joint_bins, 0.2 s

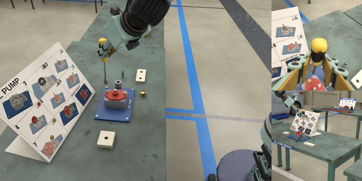R joints -10 36 110 -85 33 -52, 907 -32 270, 51 -46 -72, -68 -74 -1, 31. Torso joints 153. Camera 714 712 691, 7 -77 -63, -99 -10 2

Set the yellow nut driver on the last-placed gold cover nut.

124 130 131 121 127 133 0 128
